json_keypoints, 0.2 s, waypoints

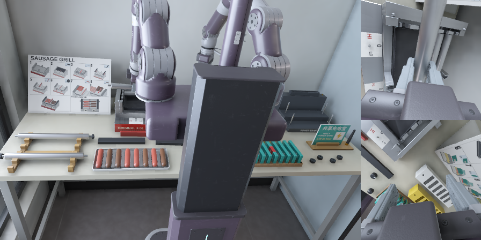R 475 -75 1100, 1 0 -100, 87 -50 1, 94. L 489 264 1021, 44 8 -90, 90 0 44, 27. Base. Camera -726 242 1610, 83 -16 -53, -12 -99 10
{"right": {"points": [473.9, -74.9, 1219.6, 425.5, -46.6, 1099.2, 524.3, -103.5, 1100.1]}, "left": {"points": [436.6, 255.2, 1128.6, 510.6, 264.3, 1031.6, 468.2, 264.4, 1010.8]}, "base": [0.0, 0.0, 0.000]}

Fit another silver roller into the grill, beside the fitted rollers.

{"right": {"points": [473.9, -75.7, 1219.6, 425.7, -47.0, 1099.1, 524.2, -104.4, 1100.0]}, "left": {"points": [480.1, 207.5, 1106.1, 549.9, 208.8, 1008.0, 532.6, 208.7, 997.7]}, "base": [0.6, -0.2, -0.001]}
